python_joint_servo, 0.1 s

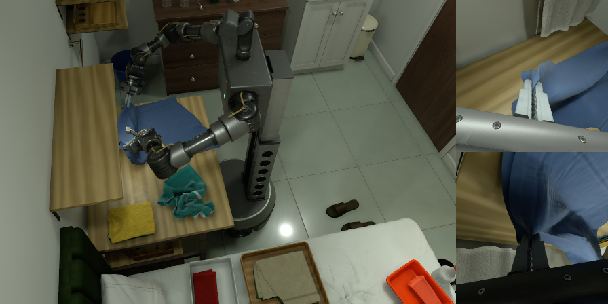R joints 58 42 -81 66 -38 13 49, 627 -278 850, 31 58 -76, -86 51 3, 4. L joints 76 22 -114 96 -16 -45 100, 617 55 915, 66 -33 -67, -56 -81 -15, 4. Torso joints 836. Base. Camera 330 1163 2429, -12 -55 -82, -99 14 5
right.servo_j([1.011, 0.739, -1.421, 1.159, -0.663, 0.224, 0.864])
right.gripper.move(0.004)
left.servo_j([1.326, 0.388, -1.996, 1.683, -0.278, -0.777, 1.742])
left.gripper.move(0.004)
torso.move(0.836)
base.move(0.000, 0.000, 0.000)

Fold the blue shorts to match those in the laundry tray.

right.servo_j([1.035, 0.773, -1.450, 1.164, -0.680, 0.348, 0.742])
right.gripper.move(0.002)
left.servo_j([1.381, 0.432, -2.051, 1.808, -0.193, -0.778, 1.627])
left.gripper.move(0.001)
torso.move(0.837)
